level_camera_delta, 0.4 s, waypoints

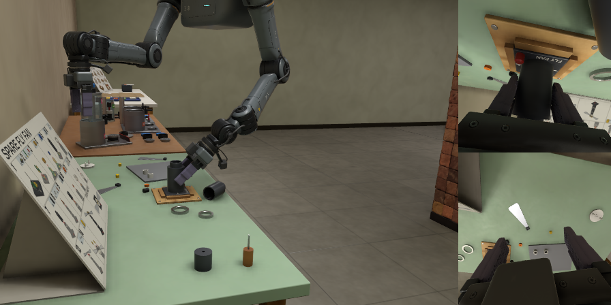R -466 179 1280, 0 100 0, -61 0 79, 94. L -151 376 1226, -68 70 -22, 30 0 -95, 54. Base. Camera 438, 1 23 97, 100 -3 0

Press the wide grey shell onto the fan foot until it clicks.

R501499501 L501495500500500498491 B500500500
